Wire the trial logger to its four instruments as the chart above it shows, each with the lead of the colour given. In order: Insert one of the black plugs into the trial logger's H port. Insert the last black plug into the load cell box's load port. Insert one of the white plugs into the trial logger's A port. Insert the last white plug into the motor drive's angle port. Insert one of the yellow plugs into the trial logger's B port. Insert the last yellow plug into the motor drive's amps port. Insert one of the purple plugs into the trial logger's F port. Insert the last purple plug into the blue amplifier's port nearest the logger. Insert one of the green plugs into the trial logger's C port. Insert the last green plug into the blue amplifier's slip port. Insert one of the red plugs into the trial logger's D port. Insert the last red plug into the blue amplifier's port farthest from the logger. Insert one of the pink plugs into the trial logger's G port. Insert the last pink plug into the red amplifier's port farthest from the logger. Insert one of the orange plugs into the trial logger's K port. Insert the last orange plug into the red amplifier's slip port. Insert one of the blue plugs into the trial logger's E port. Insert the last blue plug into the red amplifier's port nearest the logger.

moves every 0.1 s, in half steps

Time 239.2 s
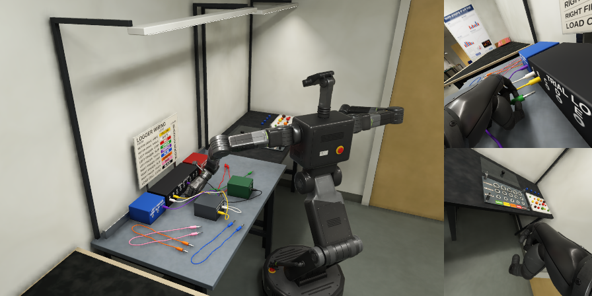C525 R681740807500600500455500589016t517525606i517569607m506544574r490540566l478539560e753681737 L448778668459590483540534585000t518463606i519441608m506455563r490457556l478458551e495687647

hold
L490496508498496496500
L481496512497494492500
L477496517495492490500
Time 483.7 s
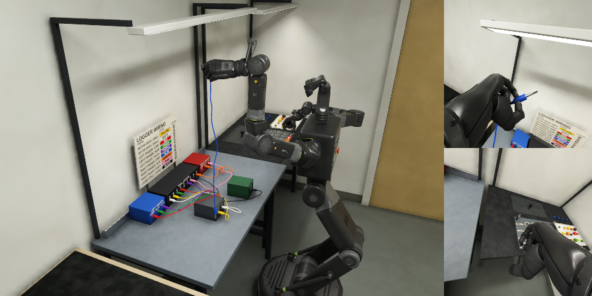C525 R611735806486599490440500580017t517524606i517569608m506543574r490540566l478539560e703693758 L484584593452554569587534535000t518464605i519442607m506455563r490457556l478458551e532645566

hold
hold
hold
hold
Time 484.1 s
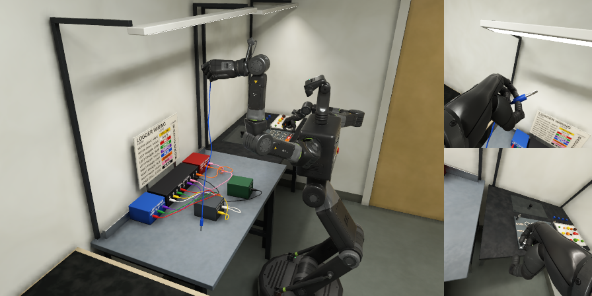C525 R611735806486599490440500580017t517524606i517569608m506543574r490540566l478539560e703693758 L484584593452554569587534535000t518464605i519442607m506455563r490457556l478458551e532645566

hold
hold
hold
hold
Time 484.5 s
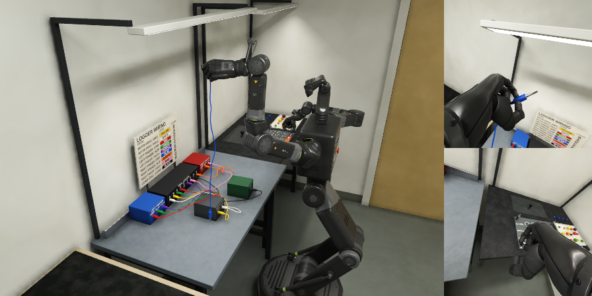C525 R611735806486599490440500580017t517524606i517569608m506543574r490540566l478539560e703693758 L484584593452554569587534535000t518464605i519442607m506455563r490457556l478458551e532645566

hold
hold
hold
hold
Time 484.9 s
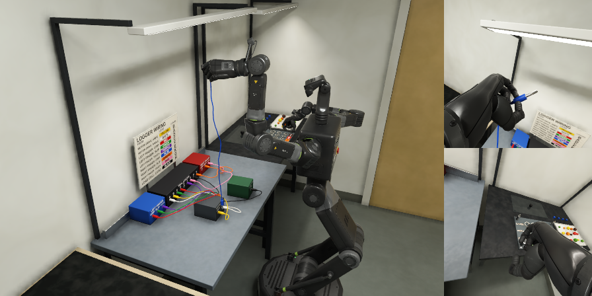C525 R611735806486599490440500580017t517524606i517569608m506543574r490540566l478539560e703693758 L484584593452554569587534535000t518464605i519442607m506455563r490457556l478458551e532645566

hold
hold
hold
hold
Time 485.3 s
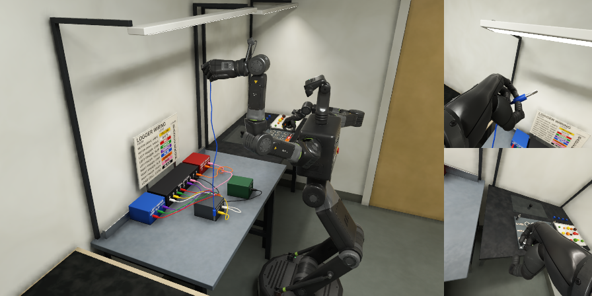C525 R611735806486599490440500580017t517524606i517569608m506543574r490540566l478539560e703693758 L484584593452554569587534535000t518464605i519442607m506455563r490457556l478458551e532645566

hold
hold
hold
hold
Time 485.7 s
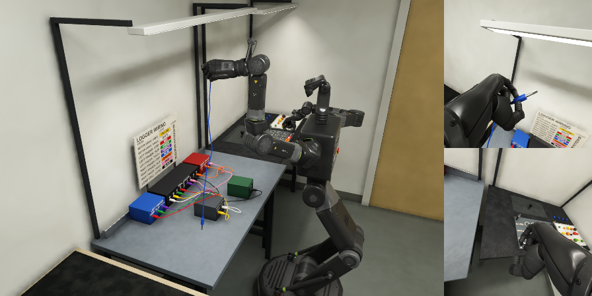C525 R611735806486599490440500580017t517524606i517569608m506543574r490540566l478539560e703693758 L484584593452554569587534535000t518464605i519442607m506455563r490457556l478458551e532645566

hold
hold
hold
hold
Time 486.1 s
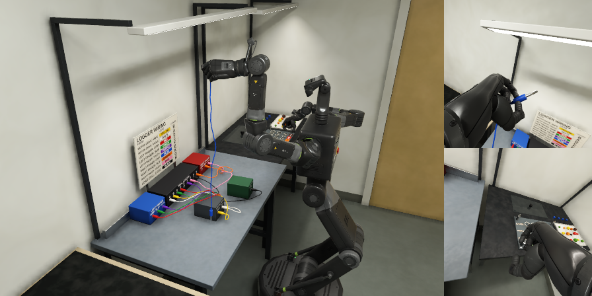C525 R611735806486599490440500580017t517524606i517569608m506543574r490540566l478539560e703693758 L484584593452554569587534535000t518464605i519442607m506455563r490457556l478458551e532645566

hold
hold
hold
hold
